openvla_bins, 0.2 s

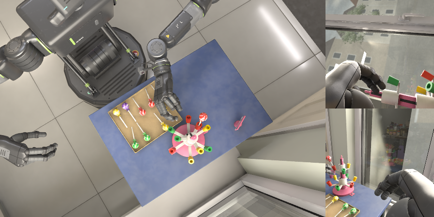R -351 101 834, 62 -13 77, 68 57 -45, 47, tips 15 16 124, 23 77 126, 7 78 125, -10 40 66, -21 39 60. L 45 14 945, 61 73 31, 42 -63 65, 35, tips 15 -22 125, 23 -71 125, 6 -71 125, -10 -40 66, -22 -39 60. Camera 1899, -1 -16 -99

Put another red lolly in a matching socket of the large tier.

128 128 128 128 128 128 125 128 128 128 128 128 128 128 128 128 128 128 128 128 128 128 120 128 136 152 119 142 92 128 128 128 128 128 128 128 128 128 128 128 128 128 128 128
